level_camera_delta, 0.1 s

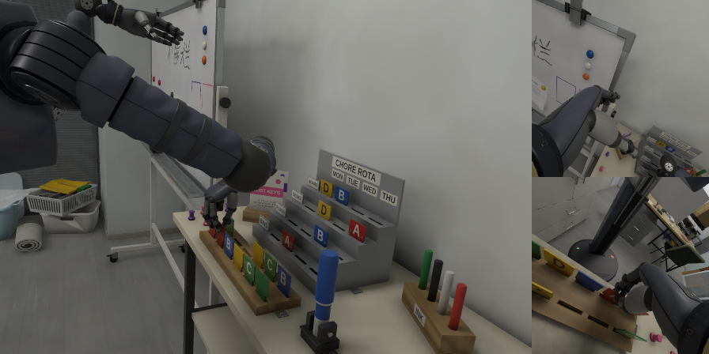R -88 398 967, 0 100 0, -90 0 -43, 0, tips 15 40 124, 24 53 125, 6 54 125, -9 40 61, -20 39 55. L -285 -71 1223, 83 49 -27, -38 15 -91, 96, tips 15 12 123, 21 -106 124, 4 -106 125, -13 -107 122, -28 -104 102. Base. Camera 468, 2 26 97, 100 -7 0

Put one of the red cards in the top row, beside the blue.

R503466499500506500500t501511496i499495498m501496498r499500497l500500499 L500500500 B500500500
